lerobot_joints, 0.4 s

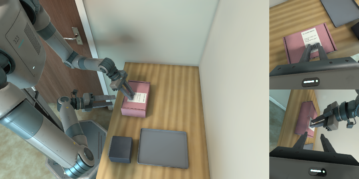R joints 33 25 -114 123 -48 -97 13, 400 -24 934, 91 22 -36, 37 -5 93, 60. L joints 7 11 -36 114 8 -83 12, 517 39 875, 45 -24 -86, -46 -89 0, 30. Torso joints 898. Base. Camera 513 -639 1794, 3 62 -78, 99 -10 -5
{"right_j1.pos": 33.0, "right_j2.pos": 25.3, "right_j3.pos": -113.5, "right_j4.pos": 123.3, "right_j5.pos": -47.9, "right_j6.pos": -97.0, "right_j7.pos": 13.0, "right_grip.pos": 47, "left_j1.pos": 7.2, "left_j2.pos": 11.5, "left_j3.pos": -35.8, "left_j4.pos": 114.3, "left_j5.pos": 7.8, "left_j6.pos": -82.8, "left_j7.pos": 12.4, "left_grip.pos": 23, "t1.pos": 898.4, "forward.pos": 0.0, "left.pos": 0.0, "turn_left.pos": 0.0}

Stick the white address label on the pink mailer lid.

{"right_j1.pos": 33.1, "right_j2.pos": 25.3, "right_j3.pos": -113.5, "right_j4.pos": 123.4, "right_j5.pos": -47.9, "right_j6.pos": -97.1, "right_j7.pos": 12.9, "right_grip.pos": 47, "left_j1.pos": 7.2, "left_j2.pos": 11.7, "left_j3.pos": -34.5, "left_j4.pos": 118.8, "left_j5.pos": 7.2, "left_j6.pos": -87.4, "left_j7.pos": 14.2, "left_grip.pos": 23, "t1.pos": 898.0, "forward.pos": 0.0, "left.pos": 0.1, "turn_left.pos": 0.0}
